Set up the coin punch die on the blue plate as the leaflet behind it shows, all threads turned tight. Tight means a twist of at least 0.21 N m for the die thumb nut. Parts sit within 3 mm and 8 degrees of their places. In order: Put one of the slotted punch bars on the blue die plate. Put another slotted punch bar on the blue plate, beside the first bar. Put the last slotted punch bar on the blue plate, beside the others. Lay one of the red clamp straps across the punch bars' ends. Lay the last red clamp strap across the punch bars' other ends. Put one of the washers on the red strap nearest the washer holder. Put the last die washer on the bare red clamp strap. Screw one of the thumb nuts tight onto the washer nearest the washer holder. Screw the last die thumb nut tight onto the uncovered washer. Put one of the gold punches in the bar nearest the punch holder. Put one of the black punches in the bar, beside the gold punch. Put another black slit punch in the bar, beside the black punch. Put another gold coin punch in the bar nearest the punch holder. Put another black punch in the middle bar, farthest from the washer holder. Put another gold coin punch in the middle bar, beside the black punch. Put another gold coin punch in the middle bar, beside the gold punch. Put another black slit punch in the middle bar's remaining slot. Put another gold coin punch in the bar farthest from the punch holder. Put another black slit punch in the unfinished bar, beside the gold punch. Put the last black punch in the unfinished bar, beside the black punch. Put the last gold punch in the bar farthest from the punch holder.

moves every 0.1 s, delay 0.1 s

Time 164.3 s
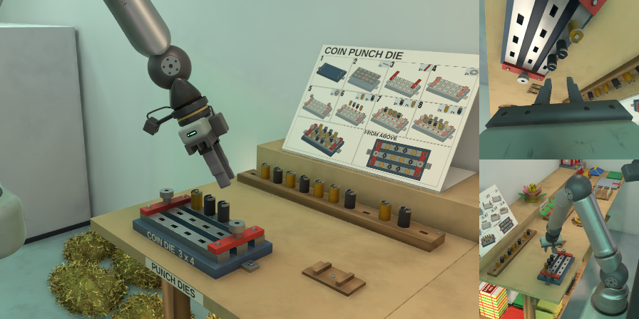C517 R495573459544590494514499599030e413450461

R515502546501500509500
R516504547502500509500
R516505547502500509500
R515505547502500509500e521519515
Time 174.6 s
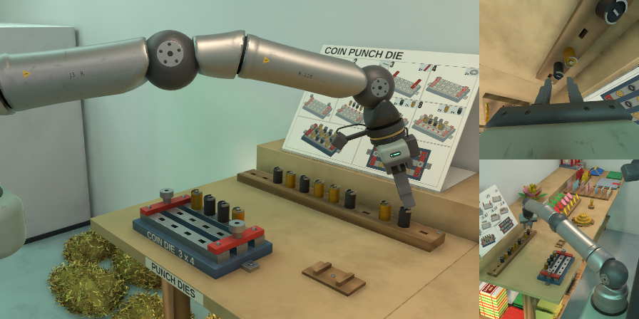C517 R581583460537593494515500599030e470517453

R500515500
R500513500
R500510500
R500507500
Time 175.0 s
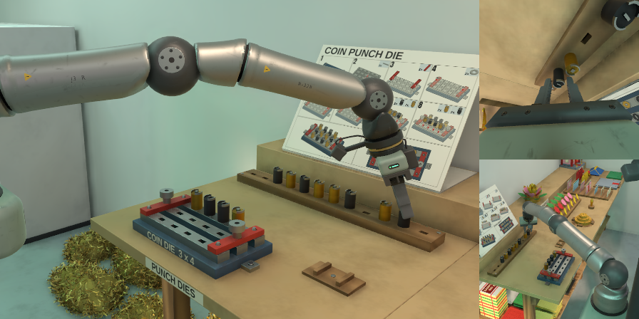C517 R581588460537593494515500599030e470520454

hold
R500501500
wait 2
R500500500500500500470
hold
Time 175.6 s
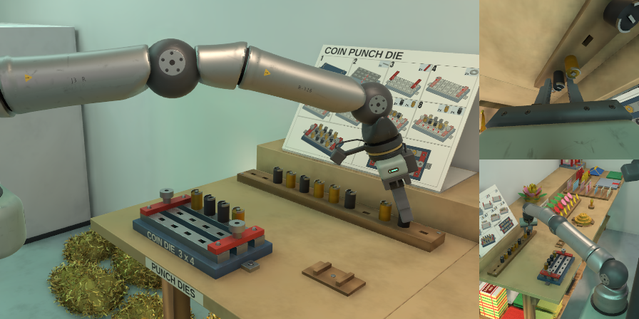C517 R581590460537593495515500599030e470521454

hold
hold
R500494500
R500483500
R499472500
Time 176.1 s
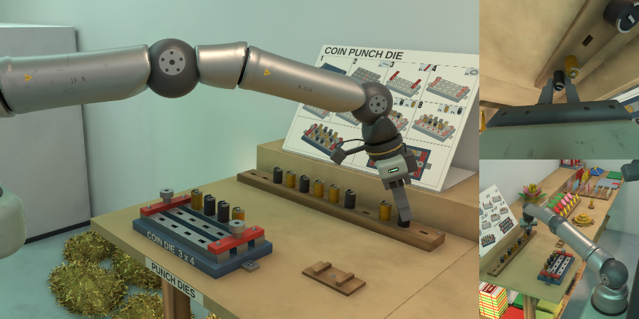C517 R581590460537593495515500599022e470520454

R497467500
R489470500
R477475500
R467479501
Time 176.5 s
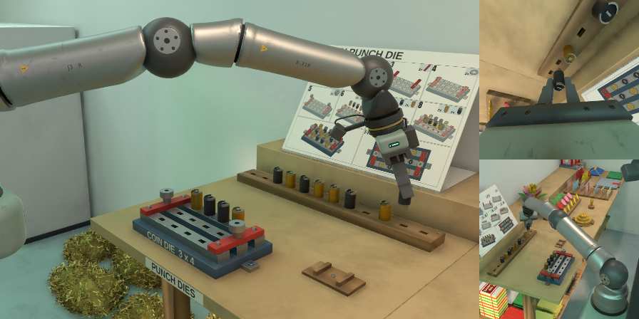C517 R580578460537593495515500599022e468509455

R458484502
R451488502
R447491501
R447493501
